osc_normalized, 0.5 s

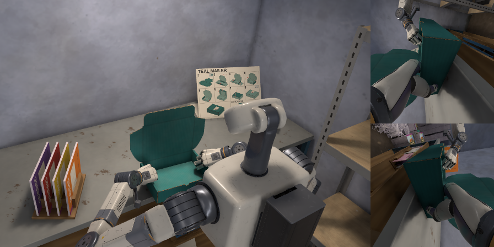R 533 -193 870, 68 12 -72, -1 99 15, 3, tips 19 38 123, 26 56 124, 5 56 124, -11 45 58, -22 42 50. L 558 79 870, 67 -22 -71, 17 98 -14, 5, tips 15 -36 124, 24 -55 126, 6 -56 125, -10 -42 60, -22 -39 59. Base. Camera -474 625 1923, 69 -49 -54, -53 -84 8

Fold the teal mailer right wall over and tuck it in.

[0.000, 0.000, 0.000, 0.000, 0.000, 0.000, 1.00, 0.000, 0.000, 0.000, 0.000, 0.000, 0.000, 0.000, 0.000, 0.000, 0.000, 0.000, 0.000, 0.000, 0.000, 0.000, 0.002, 0.006, 0.081, 0.092, -0.006, 0.077, 1.00, 0.021, -0.114, -0.085, -0.014, 0.063, -0.039, -0.007, 0.057, -0.040, -0.002, -0.012, -0.043, -0.001, -0.006, -0.024, 0.000, 0.000, 0.000]
